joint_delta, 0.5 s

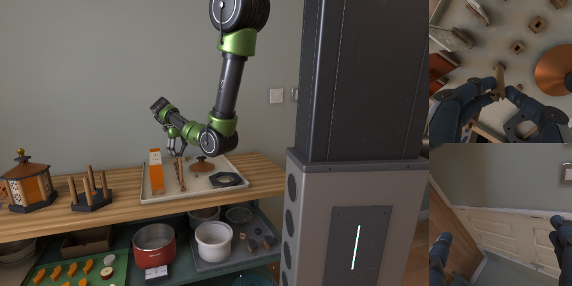R joints 6 -15 138 0 -105 0, 476 -258 247, 84 -8 -54, 53 -5 84, 126, tips 0 -75 146, 12 74 147, -12 74 147. L joints 44 8 101 41 -101 107, 442 473 130, 0 0 -100, 76 -65 0, 9, tips 0 13 145, 12 -14 146, -12 -13 146. Torso joints 751. Base. Camera -594 288 487, 96 1 -29, 0 -100 -3

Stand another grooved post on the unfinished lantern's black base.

Ri500500500m500500500 L500514539508460535491t500493497i500505498m500505498 B500500500
